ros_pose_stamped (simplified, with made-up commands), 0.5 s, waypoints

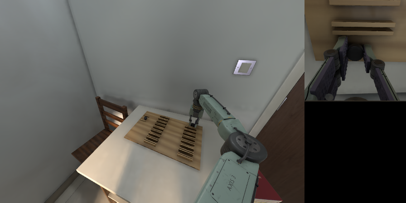R 862 -166 26, 0 0 -100, 23 97 0, 23. Base. Camera 244 18 550, 85 17 -50, 20 -98 0
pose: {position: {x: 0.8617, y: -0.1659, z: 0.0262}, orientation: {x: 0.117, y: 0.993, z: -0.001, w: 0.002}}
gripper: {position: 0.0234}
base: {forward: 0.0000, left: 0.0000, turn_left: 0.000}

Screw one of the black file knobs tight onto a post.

pose: {position: {x: 0.8369, y: -0.1709, z: 0.0833}, orientation: {x: 0.103, y: 0.995, z: 0.002, w: 0.003}}
gripper: {position: 0.0001}
